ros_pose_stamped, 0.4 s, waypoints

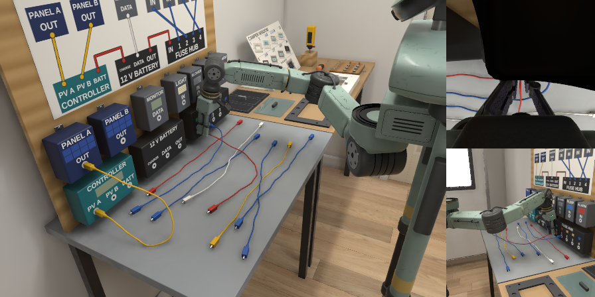R 825 -139 67, 26 0 -97, 0 -100 0, 12. Base. Camera 174 795 648, 45 -73 -51, -87 -49 -6
pose: {position: {x: 0.8249, y: -0.1393, z: 0.0670}, orientation: {x: 0.992, y: 0.001, z: 0.130, w: 0.001}}
gripper: {position: 0.0119}
base: {forward: 0.0000, left: 0.0000, turn_left: 0.000}

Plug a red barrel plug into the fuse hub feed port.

pose: {position: {x: 0.8227, y: -0.1392, z: 0.0680}, orientation: {x: 0.992, y: 0.001, z: 0.126, w: -0.001}}
gripper: {position: 0.0241}
base: {forward: -0.0003, left: 0.0000, turn_left: 0.000}
